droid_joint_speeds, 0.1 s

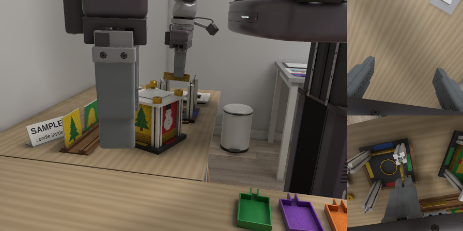R joints -24 32 27 130 7 -10 33, 283 -95 147, 4 -1 -100, 28 96 0, 2. L joints 43 56 -12 98 0 38 -43, 398 503 216, 0 0 -100, 0 100 0, 94. Torso joints 831. Base. Camera 372 800 314, -8 -94 -32, -100 8 3

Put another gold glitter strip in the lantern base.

[-0.02, 0.03, 0.00, 0.01, 0.13, -0.06, -0.08, 1.00, -0.01, -0.01, 0.00, 0.01, -0.01, 0.00, 0.01, 0.00, 0.000, 0.000, 0.000, 0.00]
